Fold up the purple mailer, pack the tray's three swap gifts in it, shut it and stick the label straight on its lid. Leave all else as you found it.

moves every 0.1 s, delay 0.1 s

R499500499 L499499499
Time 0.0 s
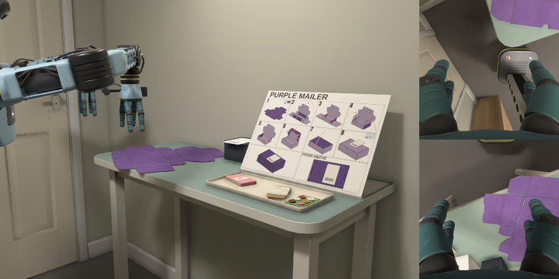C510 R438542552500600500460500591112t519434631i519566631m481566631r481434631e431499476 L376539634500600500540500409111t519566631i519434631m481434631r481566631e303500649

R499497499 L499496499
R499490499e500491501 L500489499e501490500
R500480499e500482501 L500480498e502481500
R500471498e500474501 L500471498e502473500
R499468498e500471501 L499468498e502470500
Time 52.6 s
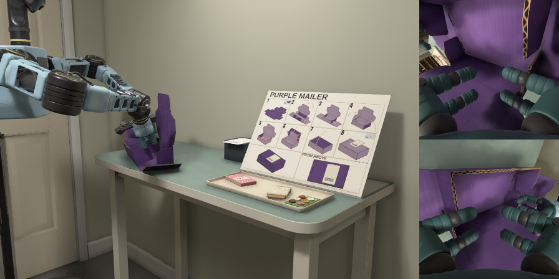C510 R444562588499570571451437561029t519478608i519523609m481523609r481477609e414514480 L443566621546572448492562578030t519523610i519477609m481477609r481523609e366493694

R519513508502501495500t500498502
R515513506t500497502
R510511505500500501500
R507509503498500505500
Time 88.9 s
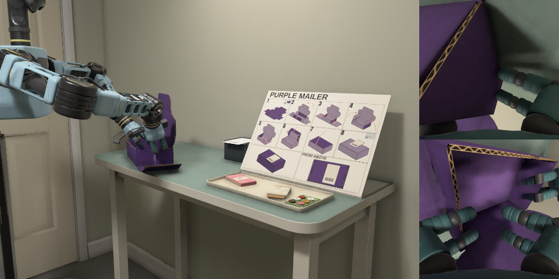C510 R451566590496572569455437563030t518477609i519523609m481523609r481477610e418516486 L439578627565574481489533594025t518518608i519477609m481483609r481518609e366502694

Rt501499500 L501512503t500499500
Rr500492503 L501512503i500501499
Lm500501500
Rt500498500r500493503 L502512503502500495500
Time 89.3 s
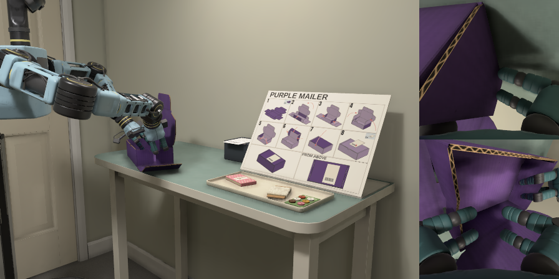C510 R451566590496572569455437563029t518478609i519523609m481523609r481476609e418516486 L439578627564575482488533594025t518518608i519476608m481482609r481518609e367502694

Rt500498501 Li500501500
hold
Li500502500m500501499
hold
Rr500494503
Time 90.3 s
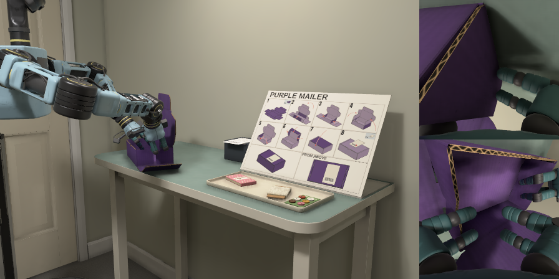C510 R451566590496572569455437563030t518477609i519523609m481523609r481476609e418516486 L438578627563575482488533593022t518517608i519478608m481483608r481517608e367502694

Rt501498501r500494503e500499500 L503498501498501499500
L503499501497502500500
L502500501497501501500
L501501500497501502500t500499500m500502499r500498499
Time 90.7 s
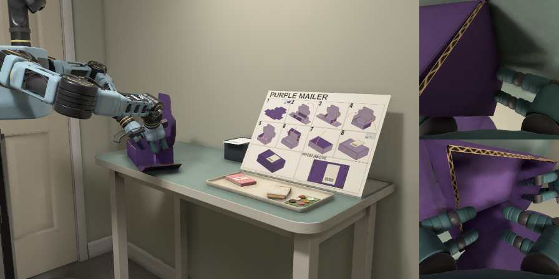C510 R451567590496572569455437563030t519477609i519523609m481523609r481477609e418515486 L439578627562575479488535593019t518516608i519480608m481485608r481515607e367500694

Rt499498502r500494504 Li500502499m500503499
L501502500t500497499i500504498m500505498r500496498
Lt500496498i500505498m500506497r500495498
Lt500496498m500506497r500495498
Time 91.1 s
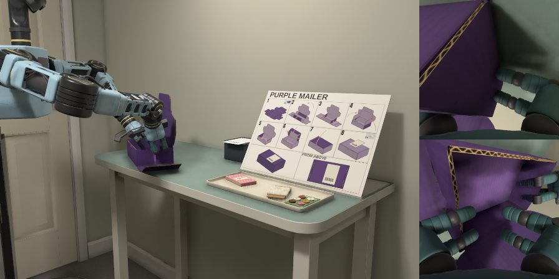C510 R451567590496572569455437563031t519476610i519523609m481523609r481477609e418515485 L439578627561576477488537592017t518515608i519481607m481486607r481514607e367499694

Lt500496498i500503499r500495498
Lm500505497r500494497
Rt500499500 Lt500496498i500502499m500505497
L500501499499501500500m500506497r500494497
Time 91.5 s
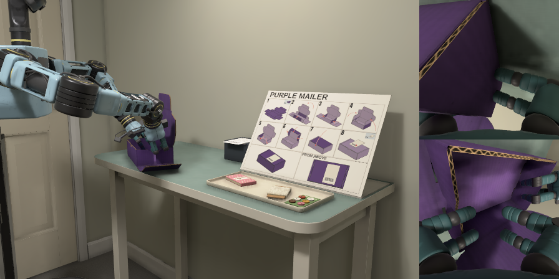C510 R451567590496572569455437563031t518476610i519523609m481523609r481477609e418515486 L439578627561576478488537592012t518513607i519485606m481489607r481513606e367499694

Lt500495497i500503499m500506496r500493496
Lm500507496
Lt500494496m500507495r500492495
Rr500493504 L501501499i500502500m500508495
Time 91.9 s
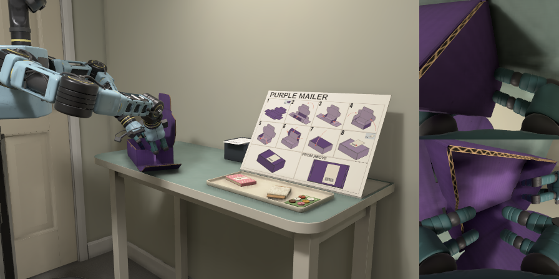C510 R451567590496572569455437563031t518476609i519523609m481523609r481478609e418515485 L439578627560577478488537592010t518513607i519487605m481489607r481512606e367499694

L501502499500501497500i500503499m500508494r500491494
Rt501500500 L501503499501501494500t500494495m500509494r500490494
Rr500492504 L502504499502500492500t500493495i500503499m500509493r500490493
L502506499503500490500
L502507499504500489500t500494497i500501500m500508494r500491494
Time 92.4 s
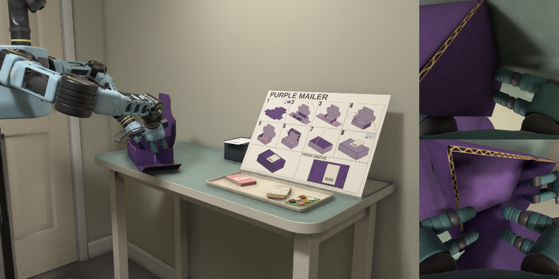C510 R451567590496572569455437563030t519477609i519523609m481523609r481477609e418515486 L439578627562575480488535593009t518512606i519487605m481489607r481512607e367501694

L502508499504501488500t500495498i500503498
L502509499504501487500t500496498r500492495
L502510499504501486500m500507494
Rt499499501 L501511499503501488500r500492495
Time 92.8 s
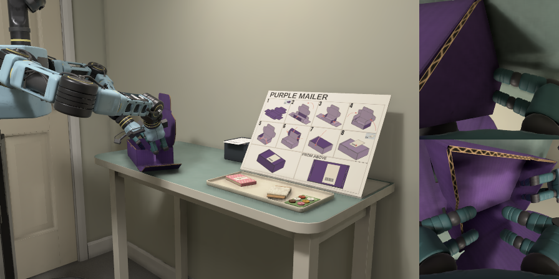C510 R451567590496572569455437563030t519477609i519523609m481523609r481477609e418515486 L440578628567572483490532594008t519512606i519487605m481490608r481512607e367503694

hold
hold
hold
hold
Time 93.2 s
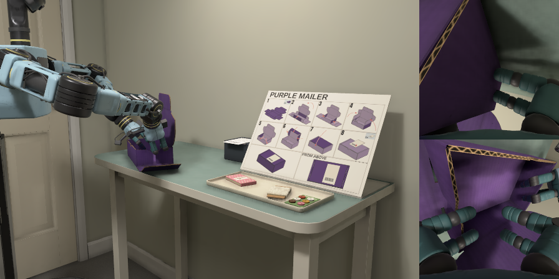C510 R450567590496572569455437563031t518477610i519523609m481523609r481477609e418515486 L441577628570569483492530595009t519513606i519488605m481490608r481513607e367504694

L498514499499499496500t500497499i500502499m500505496r500494496
L498513499499499498500t500499500i500501500m500502499r500498499
L498512499497500501500t500501500i500499500m500499500r500501500
L498509499496501503500
L498506499496501505500t500503500i500497500m500497500r500504501
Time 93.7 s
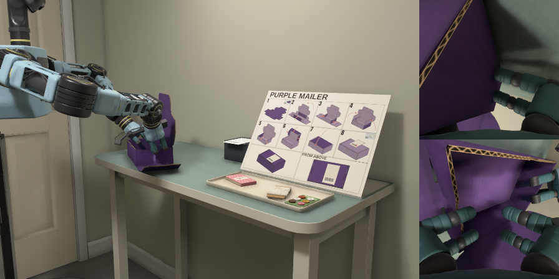C510 R450567590496572569455437563031t518477610i519523609m481523609r481477609e418515485 L440577627568571483491532594009t519513606i519487605m481489608r481513607e367503694

Rt500500499 L498501499498500505500t500501500i500499500m500499500r500501501
Rr500491504 L499497499500498505500t500504500i500496500m500496500r500505500
L499494500503497504500i500496500
Lt500502500i500495500r500503500
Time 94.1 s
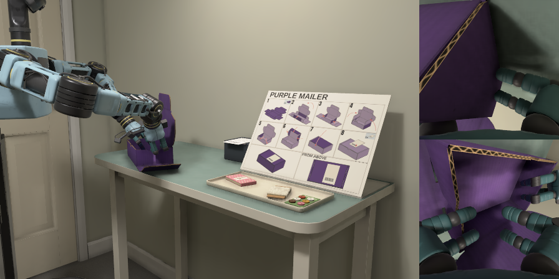C510 R451567590496572569455437563030t518477609i519523609m481523609r481478609e418515485 L439578627562576480487535593014t519516607i519485605m481487608r481516607e368501694

Lt500501500i500498501m500495500
Rt500499501r500490504 Lt500501501i500498502r500501501
L500499500501500500500i500499503m500496500r500502501
Lt500502502i500499503m500497501r500502502
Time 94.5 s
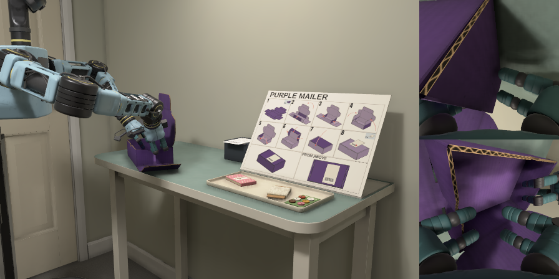C510 R451567590496572569455437563030t518477609i519523609m481523609r481478609e418515485 L439577627561578483485532593022t519519607i519481606m481482608r481519608e369499693

Rr500490505 Li500499502
hold
L500499499501499503500t500504500i500496500m500496500r500504500
Rt500500501e500502501 L499495499504498509500i500496501e514482491
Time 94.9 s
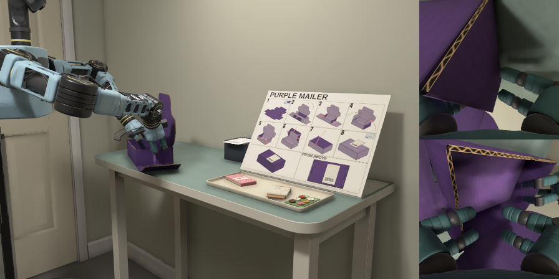C510 R451567590496572569455437563031t518476609i519523609m481523609r481477609e418515485 L439577627561578484485531594024t519520609i519480609m481479609r481521609e369499693

L498491499504497516500t500503500m500497500e518474486
Rt500501500r500490505 L497488499501498521500
R499502500 L497484499498499519500i500499500
R498497500 L498478499497500513500
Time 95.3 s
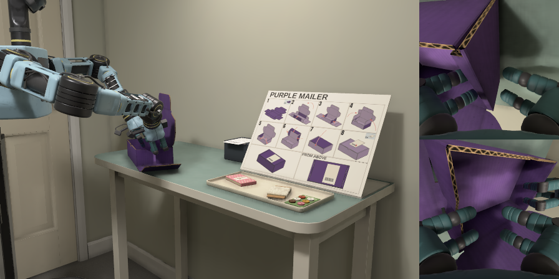C510 R451567590496572569455437563030t518477609i519523609m481523609r481477609e418515485 L438574627546588487477526594031t519524609i519476609m481476609r481524609e373491690

R498491498501500502500 L497474496497500511500t500495500i500505500m500505500r500495500
R499483494500500503500 L494470492497500514500
R499480484498500506500 L493471484497499519500t500495500i500505500m500505500
R499481469494501510500r500502498 L495474476497499523500t500495500i500505500m500505500r500495500
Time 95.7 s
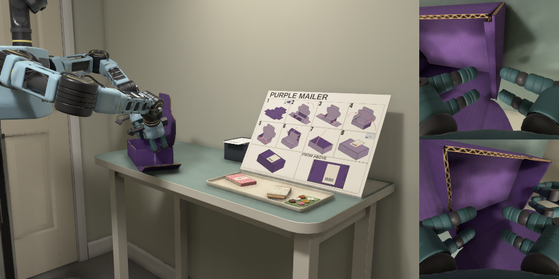C510 R451564589495572569456436563030t518477609i519523609m481523609r481471613e418514484 L437567626535592485474525593024t519520609i519480609m481480609r481520609e373487689

R499487455491501514500r500505496 L501484466496500522500t500495500i500505500m500505500r500495500e531494471
R501492446488502517500r500506496 L510497458496500519500t500495500i500505500m500505500r500495500e538502463
R505499441489501516500 L515513458497500514500t500495500i500505500m500505500r500495500e538511461
R509507439491501512500 L514528464498500509500t500495500i500505500m500505500r500495500e534519463
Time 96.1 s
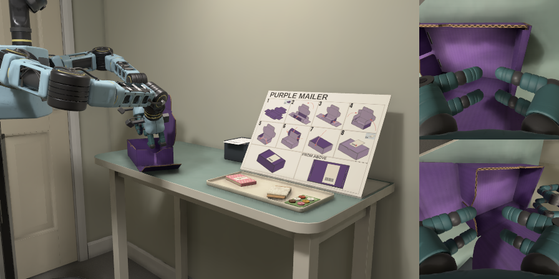C510 R450560576485577562467437570030t518477609i519523609m481523609r481475610e415511480 L438562616513597481468522592013t519514609i519485609m481485609r481515609e380484682

R514514439493500507500 L510539475499500505500t500495500i500505500m500505500r500495500
R517519440495500503500 L505545486t500495500i500505500m500505500r500495500
R517525446496500500500 L502545494t500495500i500505500m500505500r500495500
R514532457 L499541498t500495500i500505500m500505500r500495500
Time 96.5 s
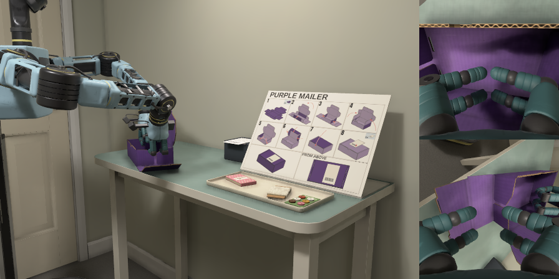C510 R455564557479579557472439574030t518477609i519523609m481523609r481476609e411509474 L441574607506598481466520592001t519508609i519490609m481491609r481510609e390490672

R508536472 L499533500i500505500m500505500r500495500
R503537487 L499524501t500498499i500503498m500502499r500498499
R499531500 L499515501t500498498i500504497m500503498r500497498
R495521510
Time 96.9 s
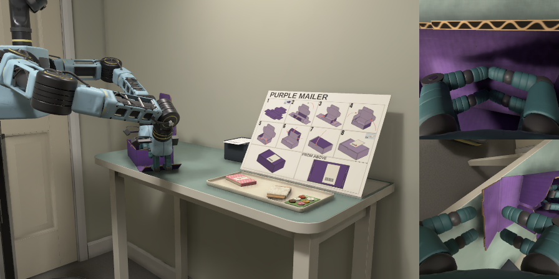C510 R458576548479580556472440575030t518477609i519523609m481523609r481476609e409513473 L441584607507598480466521592000t519505608i519493609m481494609r481506608e391497669

R494511516500500500500 Lt500494496i500510492m500510493r500491494
R493503518502500501500e505502506 Lt500490492i500516486m500516486r500486488
R494496517504500502500 Lt500488490i500519482m500518482r500483484
R495488513506500502500 Lt500489491i500519483m500518484r500484485
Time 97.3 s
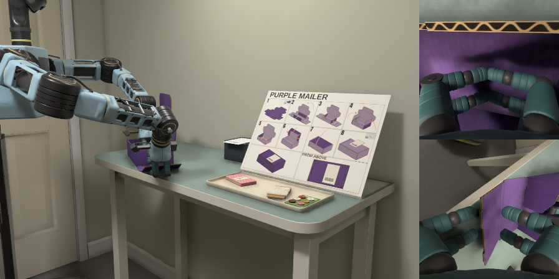C510 R456579553479579557472439574030t518477609i519523609m481523609r481476609e410514475 L441584607507598480466521592000t519504607i519494607m481495607r481504606e392497669

R496479510508500503500 Li500518484r500484486
R496470510510500503500 Lm500517485
R494463513511500504500
R493458519511500504500
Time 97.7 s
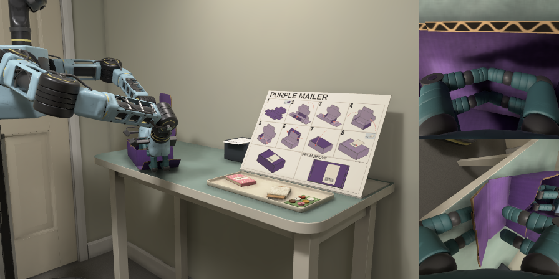C510 R455571556476573564475431568030t518477609i519523609m481523609r481476609e410513474 L441584607507598480466521592000t519503606i519494607m481495607r481504606e392497669

R490457526509500504500
R487458534507500503500
R485464540e509492507
R483471544
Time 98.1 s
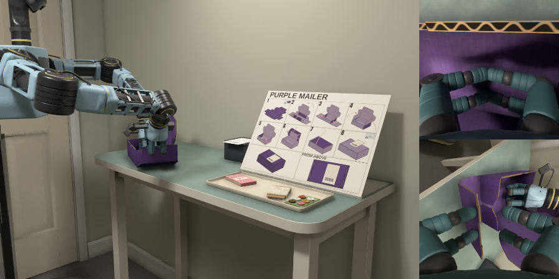C510 R452559564474567570477426563030t518477609i519523609m481523609r481476609e410512474 L441584607507598480466521592000t519503606i519494607m481495607r481504606e392497669

R483479546t500500499
R483486545500500500500
R485492540499500499500
R487496533
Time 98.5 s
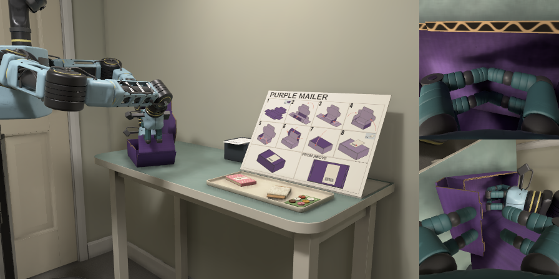C510 R447553577474566570477425562030t518477609i519523609m481523609r481476609e414511478 L441584607507598480466521592000t519503606i519494607m481495607r481504606e392497669

R493499515500500500500t500499501i500501500m500501501r500499500
R502501492m500501501
R511502469502500501500t500497502i500503502m500503502r500497502
R518503452t500497502r500496502
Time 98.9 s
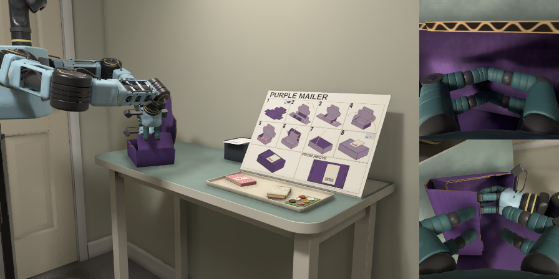C510 R446552581474567570477425563031t518476609i519524609m481524610r481476609e416511481 L441584607507598480466521592000t519503606i519494607m481495607r481504606e392497669

R519504448501500500500t500492506i500506505m500506505r500494505e484496480
R517507452t500492506m500505504r500495504e487495484
R515509459499500500500t500493505
R513511463498500500500t500498501
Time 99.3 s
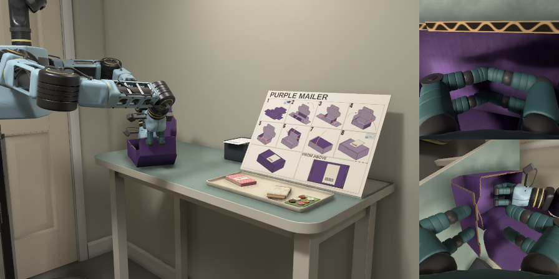C510 R451554565474566571477424561044t518469615i519529614m481529614r481470614e411510474 L441584607507598480466521592000t519503606i519494607m481495607r481504606e392497669

R514515460t500494505i500509506m500509506r500492506
R517522452t500495504
R516523455
R510517469
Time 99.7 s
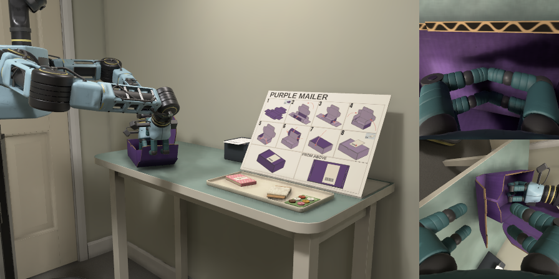C510 R457560550474566570477425562059t518462620i519537619m481537619r481463619e408511471 L441584607507598480466521592000t519503606i519494607m481495607r481504606e392497669

hold
R501503496499500499500
hold
hold
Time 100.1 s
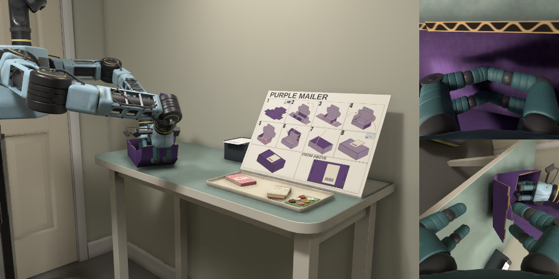C510 R458562546474567570477425563060t518462620i519538620m481538620r481462620e407511471 L441584607507598480466521592000t519503606i519494607m481495607r481504606e392497669

hold
hold
hold
R500499502
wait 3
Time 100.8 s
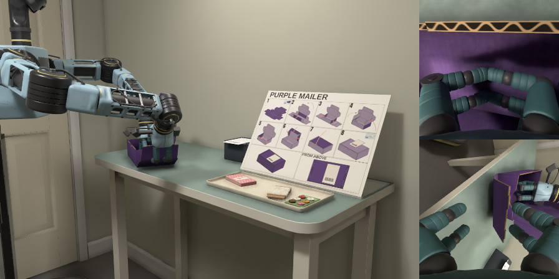C510 R459562546474567570477426563060t518462620i519538620m481538620r481462620e407511471 L441584607507598480466521592000t519503606i519494607m481495607r481504606e392497669

hold
R516512500500500498500t500498504i500502504m500502504r500498504
R530523501499500496500t500497505i500502505m500503505r500497505
R529526506499500495500i500502504m500502504r500498504
R516520512498500495500i500501503m500501503r500499503
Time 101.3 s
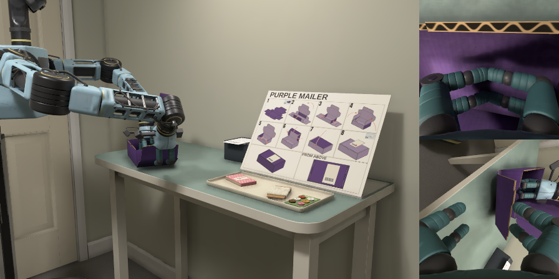C510 R464566546476567570475426563064t518460624i519540623m481540623r481460623e411514476 L441584607507598480466521592000t519503606i519494607m481495607r481504606e392497669

R502508516499500495500t500500501
R495497518500501496500t500500501e500497499
R492488522503501496500e501495498
R491483527505500496500
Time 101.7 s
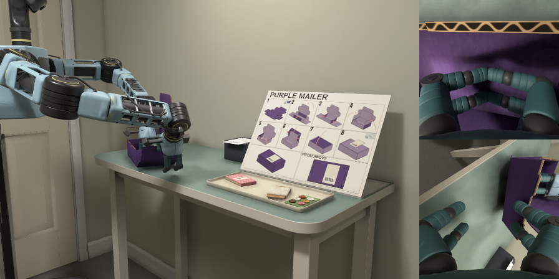C510 R466569550478569569472428563066t518459625i519541625m481541625r481459625e412515477 L441584607507598480466521592000t519503606i519494607m481495607r481504606e392497669

R489480533505500495500
R487481537504500495500m500501500
R486483540502500494500
R485487541501500494500i500501500
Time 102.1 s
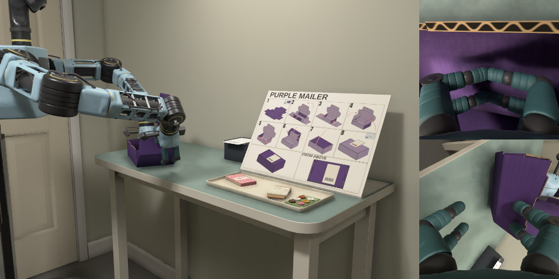C510 R463563561483567572468427560065t518459626i519540626m481541625r481459625e412513476 L441584607507598480466521592000t519503606i519494607m481495607r481504606e392497669

R485491542498500492500
R485495541496501492500
R486499538493502490500
R487504534490503490500t500504494i500495492m500494492r500506492e512492513
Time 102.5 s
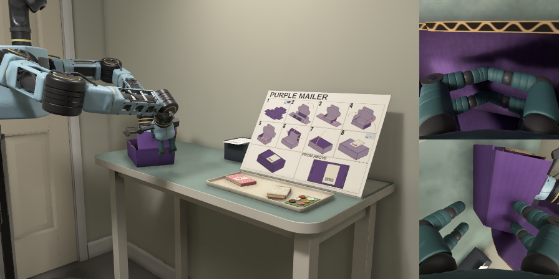C510 R459561572487569571463430561065t518459626i519540625m481541625r481459625e413513478 L441584607507598480466521592000t519503606i519494607m481495607r481504606e392497669

R488509531488504488500t500506492
R489513528487504486500i500494493m500494493
R492514520487505485500t500506494i500494494m500494494r500506494
R495513513487505484500t500502499i500497499m500496499r500503499
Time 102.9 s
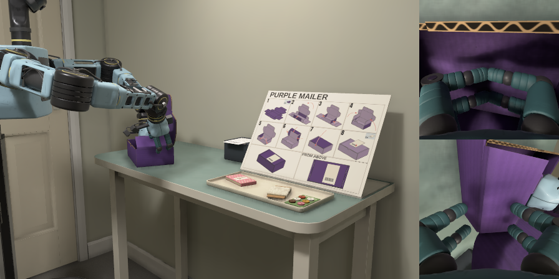C510 R456563582499578563458442570054t518465619i519535618m481535619r481465619e417511482 L441584607507598480466521592000t519503606i519494607m481495607r481504606e392497669

R497513507488506485500t500509497i500487495m500486495r500514495
R498514504489506485500t500512496i500482493m500482493r500518493
R499515502491506486500t500511495
R498515502493505487500t500505497i500493496m500494496r500510495
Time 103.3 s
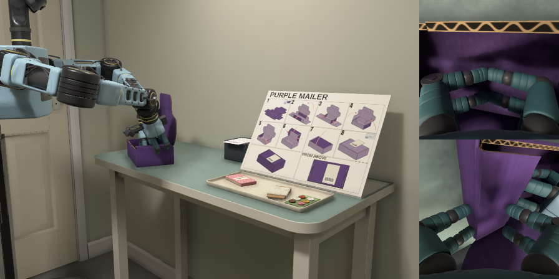C510 R455568584516584552454460579038t518472615i519526614m481524614r481473615e420509486 L441584607507598480466521592000t519503606i519494607m481495607r481504606e392497669

R498515502495504488500t500499500i500502500m500503500r500503498
R498515501498502489500i500504502
R499514500501501490500r500501500
R500512499504499491500t500501499i500500501m500501500r500502500
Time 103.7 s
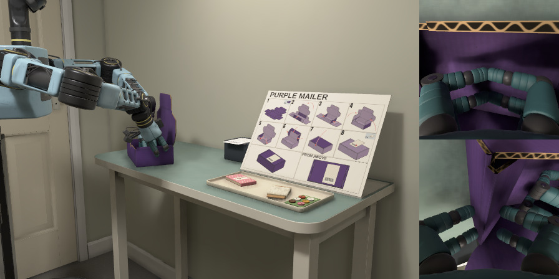C510 R456572584530584545454471584030t519475613i519521611m481519611r481477612e420511487 L441584607507598480466521592000t519503606i519494607m481495607r481504606e392497669

R500511499506498492500t500507493i500493494m500495494r500508494
R500510498507497493500i500491492m500494493r500509493
R500508498507497494500t500507494i500491492m500493493r500509492
R500506498507496495500t500508496i500489494m500492495r500511494
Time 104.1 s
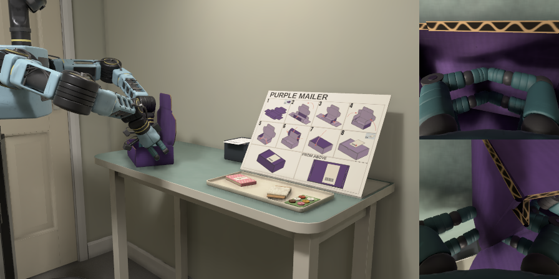C510 R456575584537578550450471582024t519479609i519519609m481517608r481480609e418513484 L441584607507598480466521592000t519503606i519494607m481495607r481504606e392497669

R499505497506496496500t500506498r500510496
R499505497506496498500i500490495
R499504496505496499500t500504498i500489494m500497499r500509496
R499504496i500488493m500496498
